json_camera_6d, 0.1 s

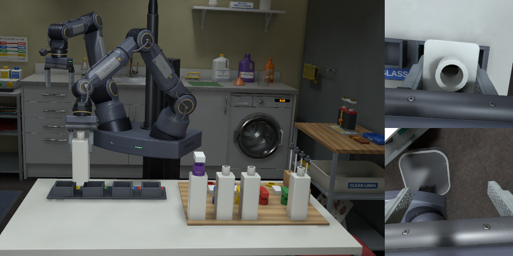R -566 -181 1959, -5 97 22, -91 -13 39, 110. L -400 77 1654, 0 99 -12, -99 -1 -11, 56. Base. Camera 635, 5 -97 -22
{"right": {"position": [-0.566, -0.181, 1.959], "rotation": [-0.405, 0.184, -0.896, -0.913, -0.130, 0.386], "gripper": 0.110}, "left": {"position": [-0.400, 0.077, 1.654], "rotation": [0.112, -0.122, -0.986, -0.994, -0.014, -0.111], "gripper": 0.056}, "base": [0.000, 0.000, 0.000]}

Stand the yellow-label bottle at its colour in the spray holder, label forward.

{"right": {"position": [-0.566, -0.181, 1.959], "rotation": [-0.405, 0.184, -0.896, -0.913, -0.130, 0.386], "gripper": 0.110}, "left": {"position": [-0.445, 0.080, 1.657], "rotation": [0.111, -0.124, -0.986, -0.994, -0.021, -0.109], "gripper": 0.051}, "base": [0.000, 0.000, 0.000]}
